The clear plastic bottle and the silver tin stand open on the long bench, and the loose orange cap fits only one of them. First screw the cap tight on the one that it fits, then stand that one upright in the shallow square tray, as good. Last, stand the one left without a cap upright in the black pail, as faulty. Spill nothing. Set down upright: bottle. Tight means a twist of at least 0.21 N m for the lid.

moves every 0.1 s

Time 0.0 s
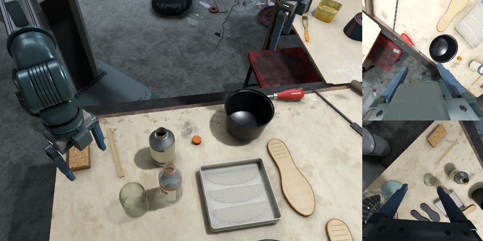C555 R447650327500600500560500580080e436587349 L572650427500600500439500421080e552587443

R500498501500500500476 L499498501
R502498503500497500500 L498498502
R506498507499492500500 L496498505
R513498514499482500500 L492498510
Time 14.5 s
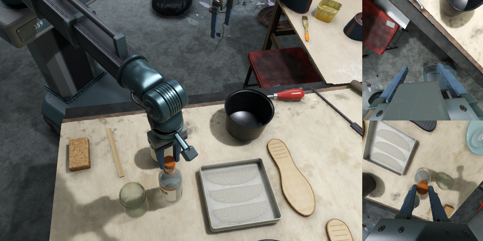C555 R490674339499600500413500450031e475611358 L534674470500600500439500420080e513611484

R500503501 L500503500
R499502501 L500503500
R499503500 L499503501
R499503500 L499503501
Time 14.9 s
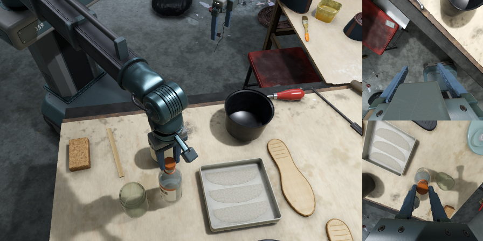C555 R490676339499600500413500450031e475613358 L534676470500600500439500420080e513613484

R500503501 L499503501
R500503501 L500503500
R499503500 L500503500
R499503500 L499503500
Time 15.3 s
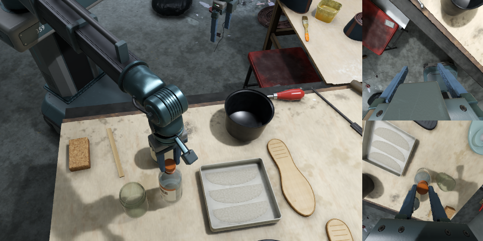C555 R490678339499600500413500450031e475615358 L535678470500600500439500420080e513615484

R499502501 L499503501
R500502501 L499502501
R500498500 L500498500
R500498500 L500498499
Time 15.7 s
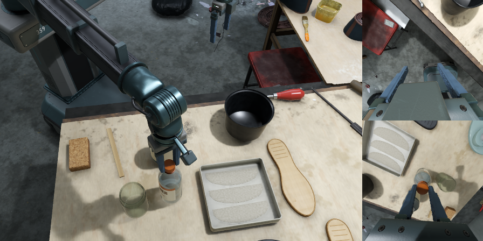C555 R490679339499600500413500450031e475616358 L534679470500600500439500420080e513616484

hold
hold
hold
hold
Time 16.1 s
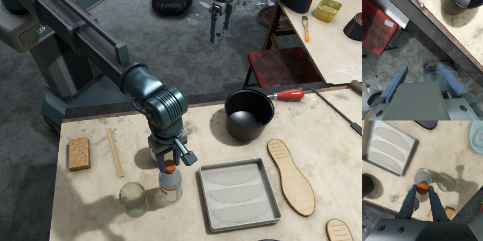C555 R490679339499600500413500450031e475616358 L534679470500600500439500420080e513616484

R499499501 L500500501
R499501501 L500501501
hold
L500501499
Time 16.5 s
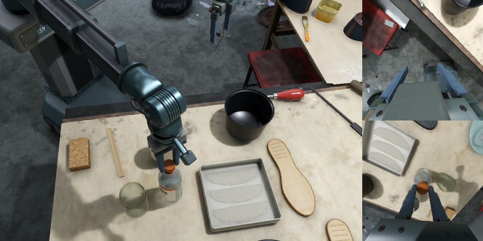C555 R490679339500600500413500450031e474616358 L534679470500600500439500420080e513616484

R500501500
hold
hold
R500501501500512500500
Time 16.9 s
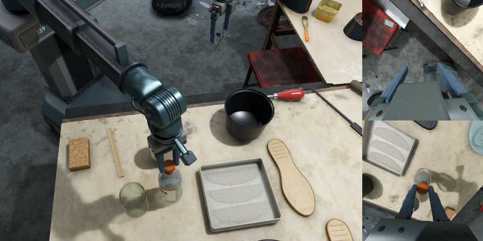C555 R490679339500600500413500450031e475616357 L534679470500600500439500420080e513616484

R500501501500526500500
R500501501501538500500
R501501501501546500500
R501500501501549500500
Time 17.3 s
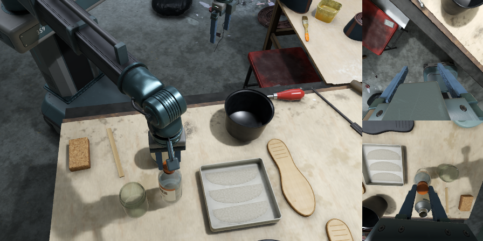C555 R490679339500600500400500500031e475616357 L534679470500600500439500420080e513616484

R501500501501550500500
R501500501501550499500
R501500501500550499500
R501500501500551499500
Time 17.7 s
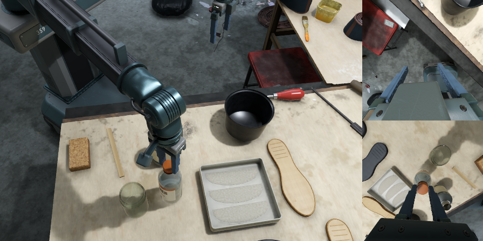C555 R490679339500600500421500561031e474616357 L534679470500600500439500420080e513616484

R501500501501551499500
R501500500501550499500
R501500501500550500500
R501499501500550500500
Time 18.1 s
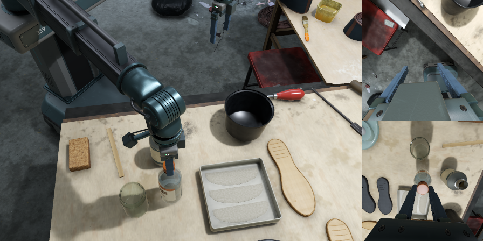C555 R490679339500600500493500600031e474616358 L534679470500600500439500420080e513616484

R501499500500550499500
R501499500500550499500
R501499500500550499500
R501499500500550499500
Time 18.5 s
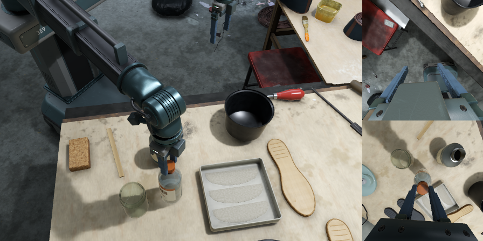C555 R490679339500600500562500578031e474616358 L534679470500600500439500420080e513616484

R501499500500551499500
R501499500499551499500
R501499500499550499500
R500499500500550499500
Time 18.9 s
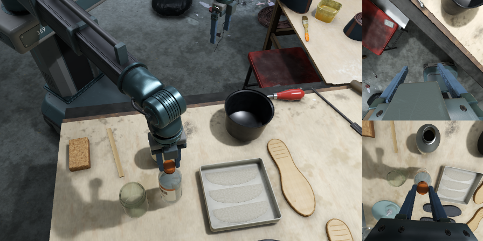C555 R490679339500600500599500514031e474616358 L534679470500600500439500420080e513616484

R500499500500549499500
R500498500499542500500
R499498500499532500500
R499498501500518500500
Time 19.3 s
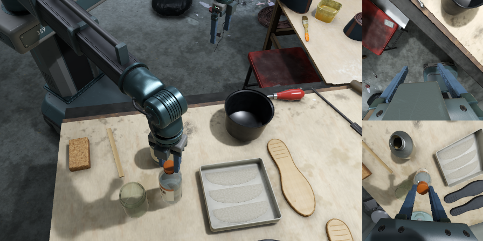C555 R490679339500600499589500455031e474616358 L534679470500600500439500420080e513616484

R499498501500507500500
hold
R500498500
hold
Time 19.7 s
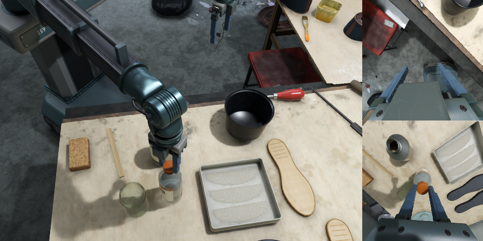C555 R490679339500600499586500449031e474616358 L534679470500600500439500420080e513616484

R500499500 L499500501
R499501501 L499501501
hold
R500501500
